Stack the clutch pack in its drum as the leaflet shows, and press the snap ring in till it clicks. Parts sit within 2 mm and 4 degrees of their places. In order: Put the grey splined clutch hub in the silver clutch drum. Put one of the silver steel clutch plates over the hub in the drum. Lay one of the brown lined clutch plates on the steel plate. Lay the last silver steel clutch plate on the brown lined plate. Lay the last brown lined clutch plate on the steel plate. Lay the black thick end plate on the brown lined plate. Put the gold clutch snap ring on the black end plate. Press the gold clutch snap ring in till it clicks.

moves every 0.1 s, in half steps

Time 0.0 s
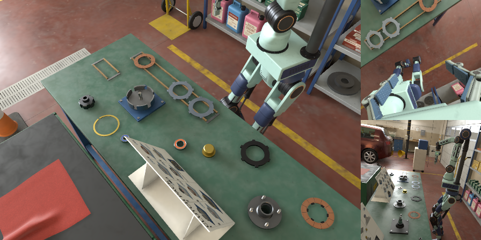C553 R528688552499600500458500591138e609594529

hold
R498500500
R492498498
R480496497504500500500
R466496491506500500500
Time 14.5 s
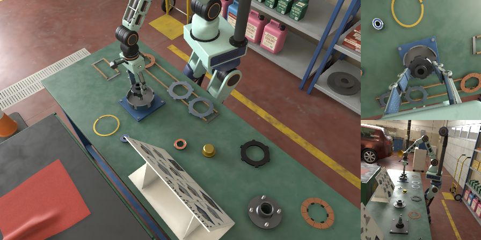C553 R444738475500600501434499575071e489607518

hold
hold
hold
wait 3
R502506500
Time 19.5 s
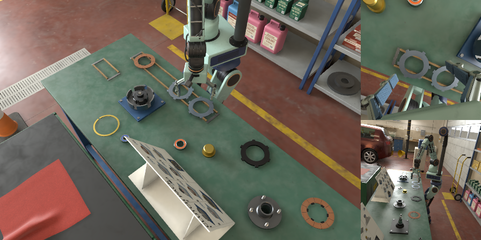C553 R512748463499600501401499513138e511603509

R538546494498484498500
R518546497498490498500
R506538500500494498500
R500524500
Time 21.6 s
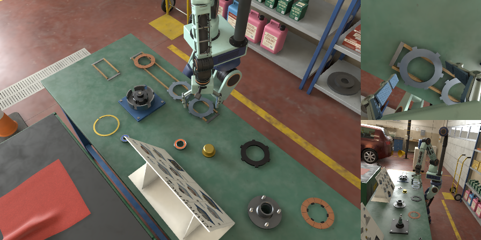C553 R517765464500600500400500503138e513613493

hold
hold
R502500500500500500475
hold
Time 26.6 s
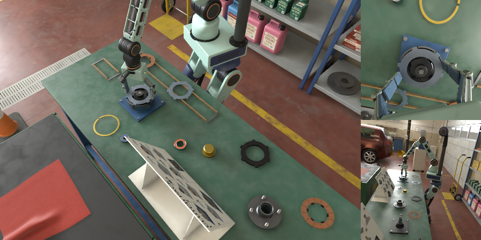C553 R444752475500600500405500532121e480613515

hold
R500500500
R500500500
hold
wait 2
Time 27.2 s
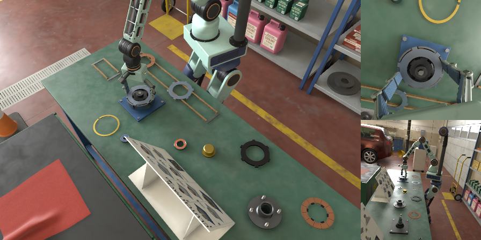C553 R444752475500600500406500533121e479613515

R500500500500500500517
hold
hold
hold
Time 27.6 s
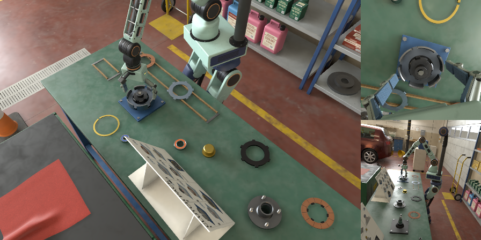C553 R444752475500600500406500533138e479613515

hold
hold
hold
hold
R500486500
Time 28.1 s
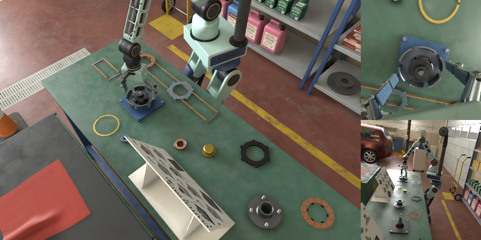C553 R444752475500600500406500533138e479613515

R498474504
R491468526500504500500
R480470553500510498500
R469478577500516498500
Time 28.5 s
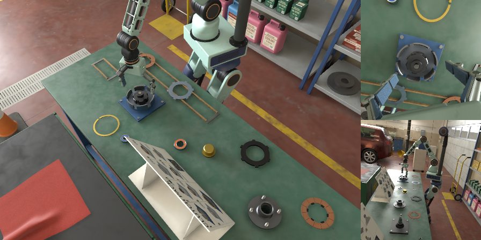C553 R442746480500600500407500536138e482609520

R462488594500522500500
R462496598500524500500
R462498598500526500500
R460500600500528500500
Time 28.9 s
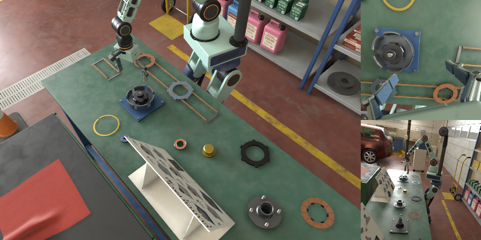C553 R433744501500600499414500552138e481607530

R460500602502530500500
R460500600502530500500
R460500598500530500500
R460500598500532500500
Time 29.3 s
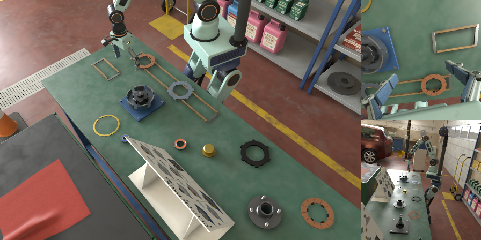C553 R425744524500600499429501570138e479607539

R460500600502534500500
R460502602502534500500
R460502600502532500500
R460500598502532502500
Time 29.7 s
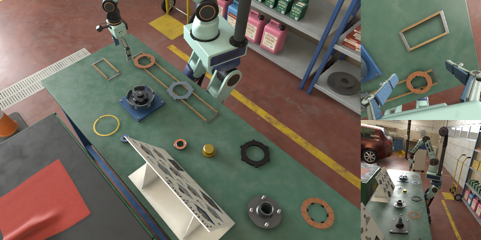C553 R416745546501600499449501586138e474610546

R460500598502532502500
R462500600500532500500
R460500600500530500500
R460502600502530500500
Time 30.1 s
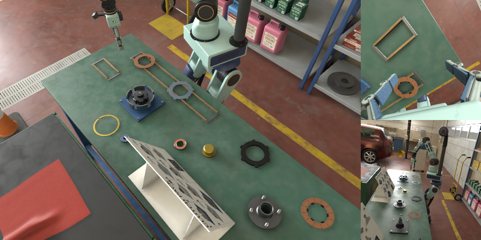C553 R407745568501600499471501596138e468614554

R460502600502528502500
R460500598502526502500
R460500602502526502500
R462502594500522500500
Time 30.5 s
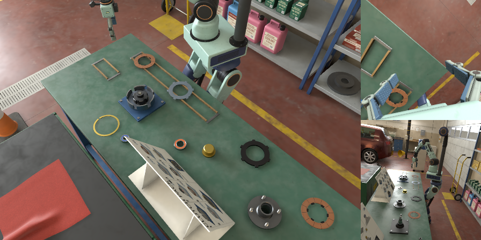C553 R399745590500600500491500600138e462621563

R466500588500518500500
R473500567502514502500
R482500543502508502500
R491500522
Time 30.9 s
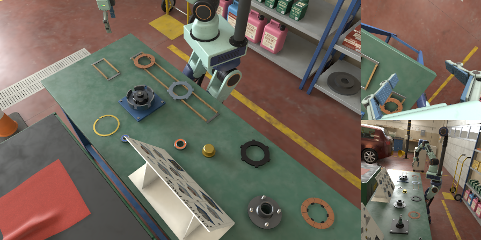C553 R393745605501600499502501600138e458628570

R496500510
hold
hold
hold
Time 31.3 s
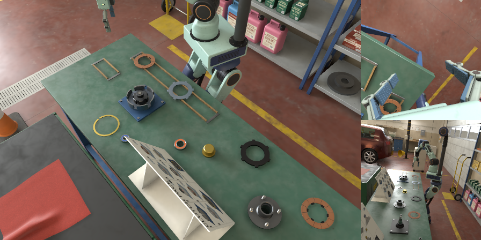C553 R392745606500600500502500600138e457629570

R500500500500502500500 B499501500
B499504500
B498508500
B496513500
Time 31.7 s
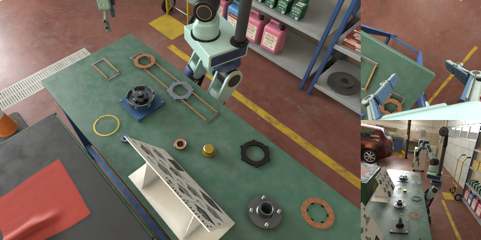C553 R393745605500600500503500600138e458629569

B495517500
B494521499
B493524499
B492527500
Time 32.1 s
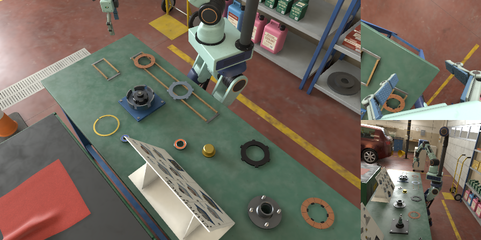C553 R399745599500600500503500600138e465629562

B491530500
B491532499
B490534499
B490536500
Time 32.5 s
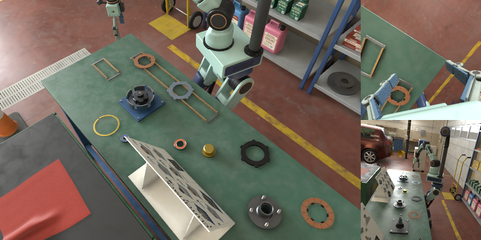C553 R409745588500600500504500600138e474629551

B489537500
B489537499
B489538499
B490537499
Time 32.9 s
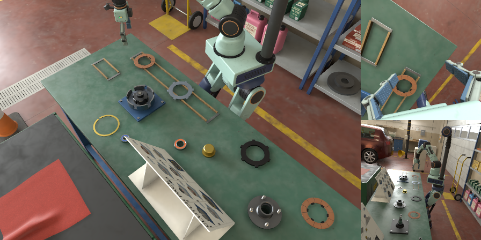C553 R421745575500600500504500600138e486629539

B490536499
B490534500
B490533500
B491530500
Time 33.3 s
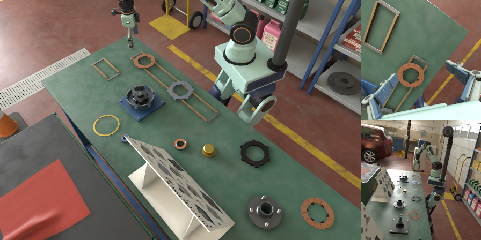C553 R431745563500600500504500600138e496629527

B492527499
B493524499
B494521500
B495518500
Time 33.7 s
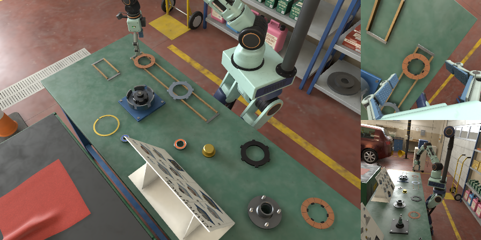C553 R439745555500600500504500600138e504629518

B496513500
B497509500
hold
hold
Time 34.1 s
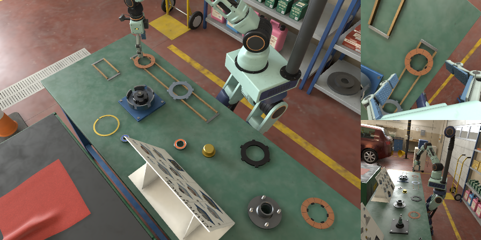C553 R442744551500600500504500600138e507629515

hold
hold
hold
hold
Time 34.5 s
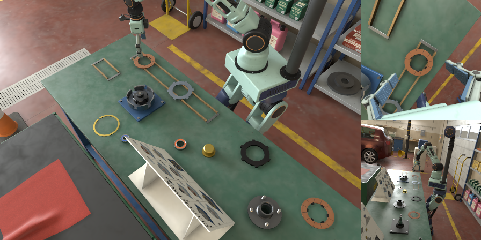C553 R442745552500600500504500600138e507629515

R500502492
R501506486500502500500
R501518486500504500500
R500532490500506500500
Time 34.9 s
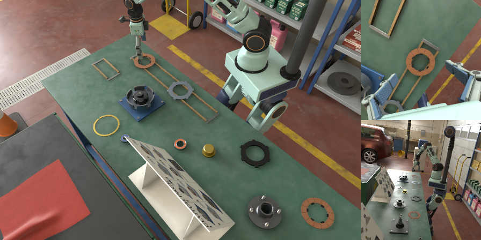C553 R442746549500600500505500600138e506629514

R500546492500508500500
R502552496500508500500
R502544498500506500500
R500528500
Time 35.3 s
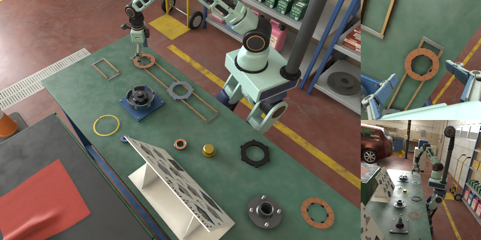C553 R442757548501600500511500599138e503634514

R500514500
R500508500
hold
hold
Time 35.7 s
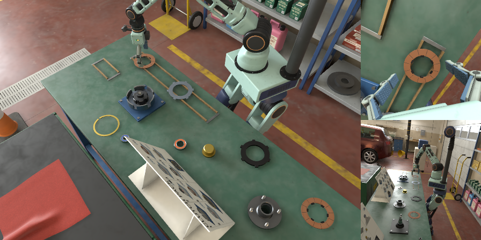C553 R442759548500600500511500599138e502635515

hold
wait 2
R502510502500506500500
R502520502500510500500
R502526502500508500500
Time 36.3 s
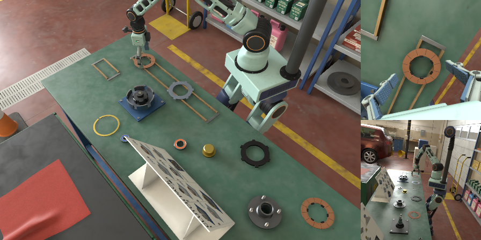C553 R442762549501600500515500599138e501636515

R500522502
R500516502
hold
R500502500
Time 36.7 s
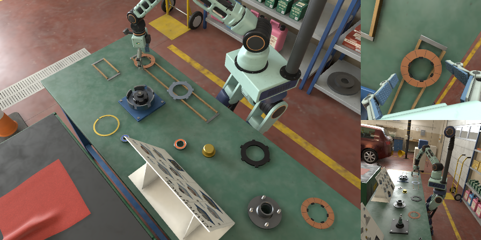C553 R442764549500600500516500599138e500638516

hold
hold
R500500500500502500471
hold
hold
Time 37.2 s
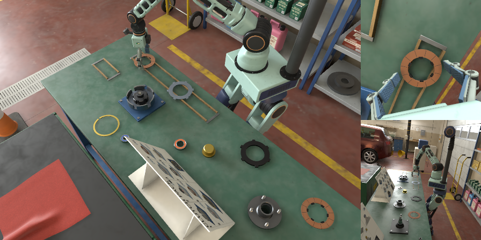C553 R442764549500600500517500599124e500638515

hold
hold
R500502500
hold
hold
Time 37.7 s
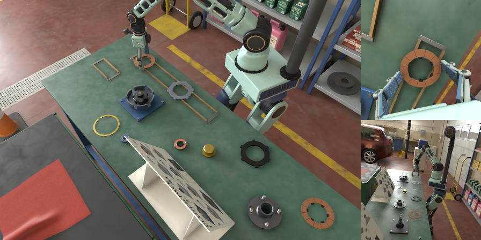C553 R442764549500600500517500599116e500638515

R500502500500498500490
hold
hold
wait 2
R500488500
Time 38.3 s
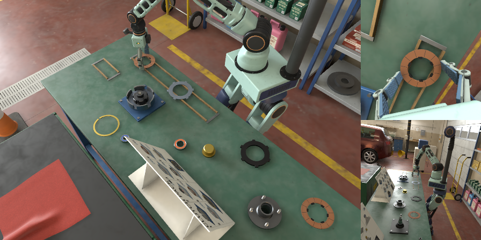C553 R442764549500600500516500599116e500638515

R500472500
R500446496500496500500
R500430490500492500500
R499428476500488500500
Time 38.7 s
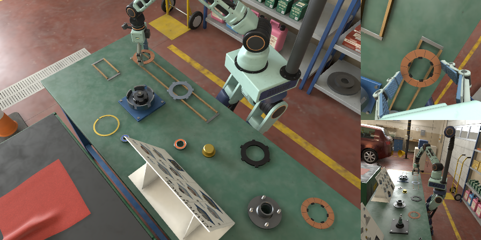C553 R442754548500600500513500599116e504631514

R500440460500486500500
R502456442500484498500
R501468424500484498500
R502484410500480498500
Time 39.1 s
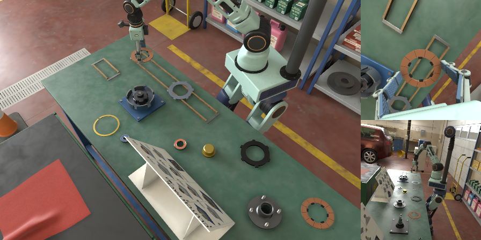C553 R443743536500600500502500600116e509624507

R504494400500476500500
R502498394498476500500
R502500396498476498500
R502500396500476500500
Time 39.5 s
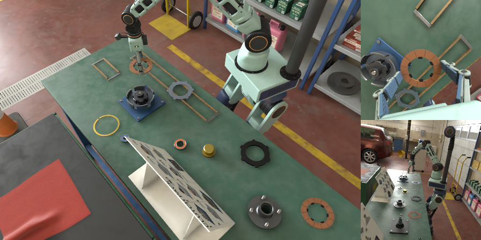C553 R443742513500600500483500599116e511620497

R504500396500476500500
R504500398498478500500
R502500398498480500500
R502502402500482500500
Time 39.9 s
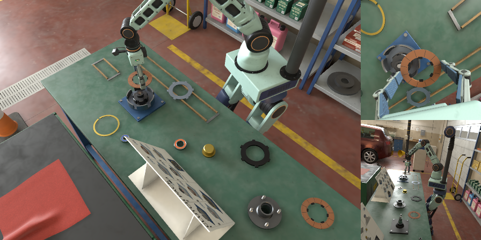C553 R444743490500600500467500594116e512618488

R502504410500484500500
R501510438498490500500
R500512462
R499510482498498500500
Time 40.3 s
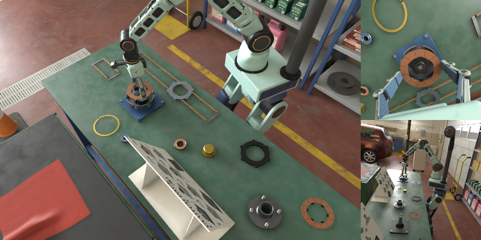C553 R444744475500600500459500591116e512619482

R500506496
R500504500500500500500
hold
hold
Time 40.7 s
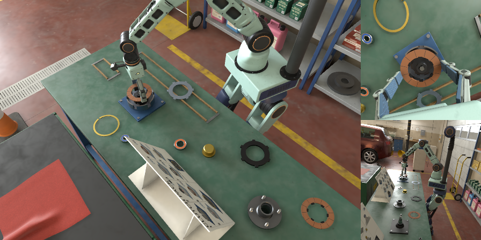C553 R444746474500600500459500591116e511620482

hold
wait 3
R500508502
R500518504
R500524504
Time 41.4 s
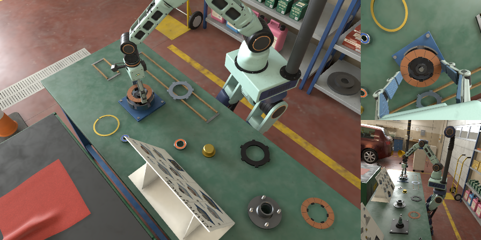C553 R444748475500600500459500591116e510621482

R500524504
R500520502502500500500
R500514500
hold
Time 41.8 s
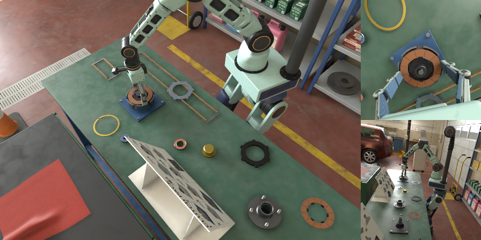C553 R444752475500600501459500591116e508623481

R500500500
hold
hold
R500502500500500500522
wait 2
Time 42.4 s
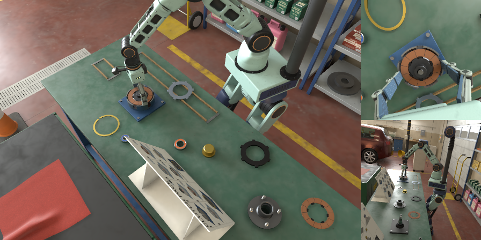C553 R444752475500600500459500591124e508623481

hold
hold
hold
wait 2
R500486500
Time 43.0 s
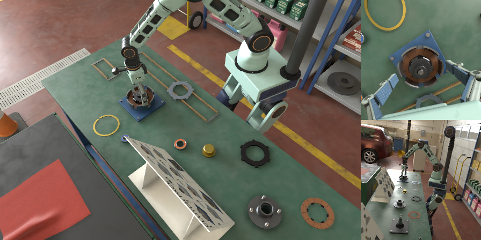C553 R444752475500600500459500591138e508623481

R504474502500502500500
R522470507500504500500
R543472514500506500500
R567478523500512500500
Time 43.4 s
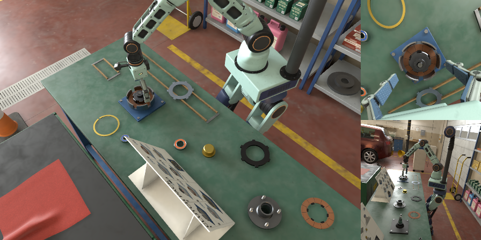C553 R448746477500600500461500592138e514618482

R589486532500518500500
R600494534500520500500
R602498536500522498500
R598502534500524498500
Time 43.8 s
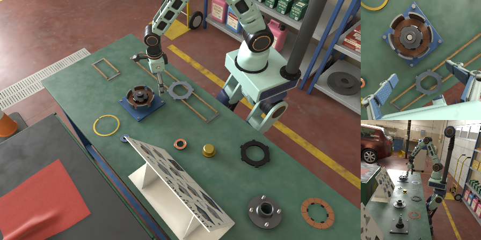C553 R469745484499600500476500597138e526608485

R593506532500522498500
R581514529500518498500
R569526525500516498500
R549538518502512498500
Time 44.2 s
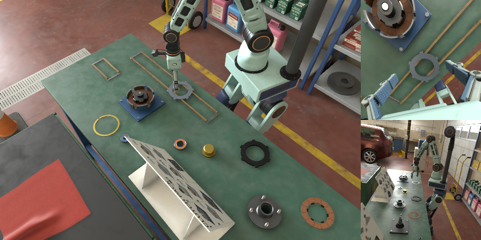C553 R487748491499600500491500600138e534604487

R530544511502510498500
R512542503
R504538502500504500500
R500524500
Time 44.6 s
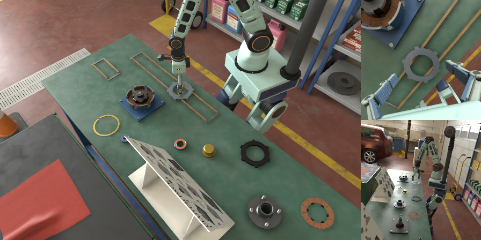C553 R491757492500600501496499600138e527607487

R500510500
hold
hold
hold
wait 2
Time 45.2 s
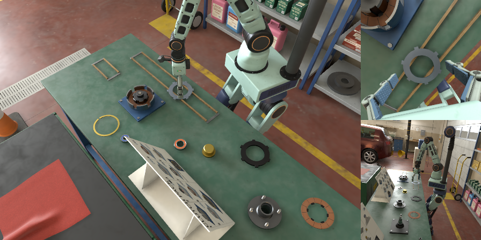C553 R491758492500600500496500600138e526608488

R500512502
R502524504
R502528502
R502526502
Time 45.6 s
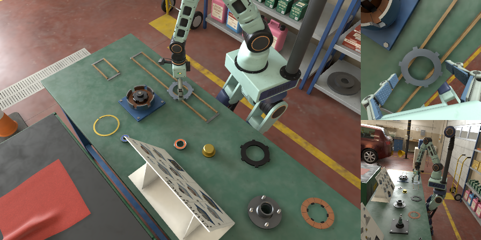C553 R492763492500600501496499600138e522610488

R500518500
R500508500
R500502500
hold
hold
